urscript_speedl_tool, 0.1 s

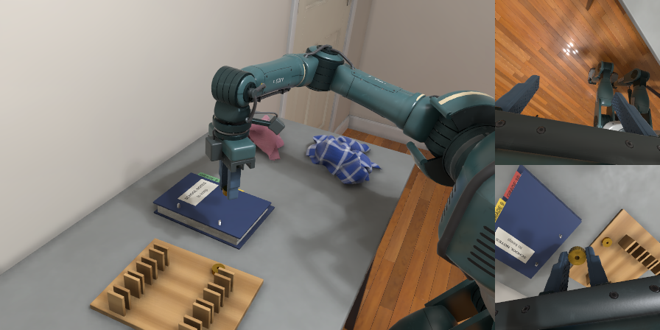R -4 492 711, 0 100 -1, 44 -1 -90, 25. L 250 350 120, 0 100 0, -8 0 100, 110. Base. Camera 645, 3 52 85, 100 -7 0

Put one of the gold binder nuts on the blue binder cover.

speedl(in_tool([0.014, -0.102, 0.137, -0.02, 0.01, -0.10]), a=5) # right
rq_move(206) # right
speedl(in_tool([0.000, 0.000, 0.000, 0.00, 0.00, 0.00]), a=5) # left
rq_move(0) # left
set_base([0.000, 0.000, 0.00])
